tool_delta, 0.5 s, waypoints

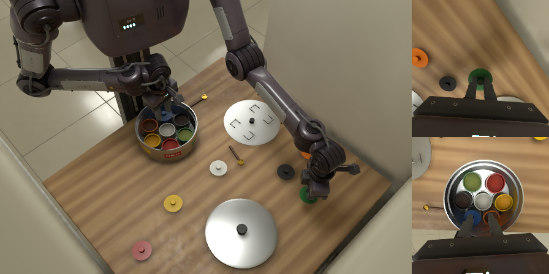R -140 1038 780, 0 100 0, -64 0 -77, 34. L 311 1075 508, 0 100 -1, -8 -1 -100, 14. Base. Camera 2016, 0 84 55, 100 0 0

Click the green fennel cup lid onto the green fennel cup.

R637625518500500533500 L339420476500500500486 B500500500
